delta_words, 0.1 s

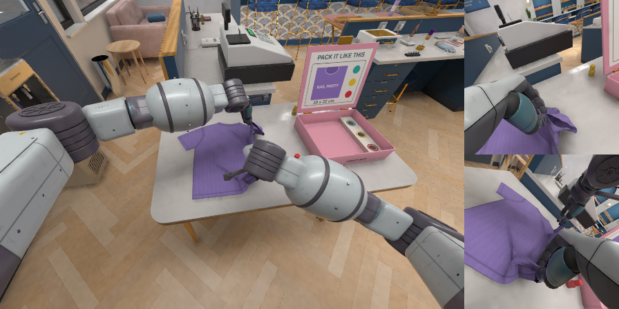R 88 554 381, 21 98 3, -12 -1 99, 1, tips 22 50 151, 30 71 153, 6 71 154. L 74 520 635, 28 96 5, 10 2 -99, 0, tips 21 -50 151, 30 -69 153, 6 -72 153. Base. Head -5 50. Camera 622, 0 77 64, 100 0 0

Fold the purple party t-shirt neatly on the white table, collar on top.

R left 6 near 2 tipright 2 close 1t500502499i500497499m500499500 L left 14 down 1 near 2 tipnear 1 ccw 3 tipright 3 close 1t500498499i500501500m500500500 B500500500 E500500
